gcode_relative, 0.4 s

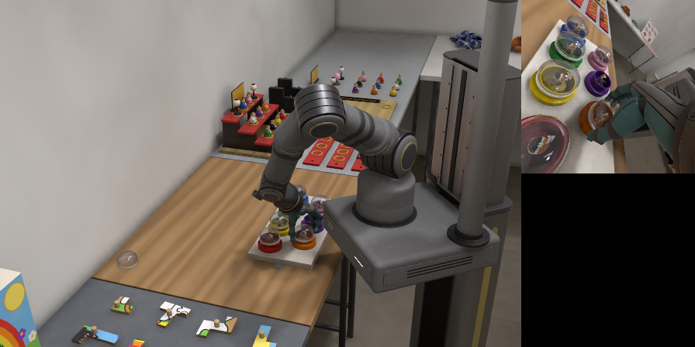R 202 -158 51, 0 0 -100, -93 -37 0, 59, tips 13 3 105, 19 74 106, 3 75 105. Base. Camera 686 1103 936, -25 -85 -46, -95 30 -3

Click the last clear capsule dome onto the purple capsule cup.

G91 G1 X14.3 Y-3.9 Z35.1 A0.1 B0.0 C5.1 S76.4
M100 (thumb) -0.1 -2.9 0.9
M100 (index) -1.0 4.2 0.0
M100 (middle) 0.9 2.7 0.2
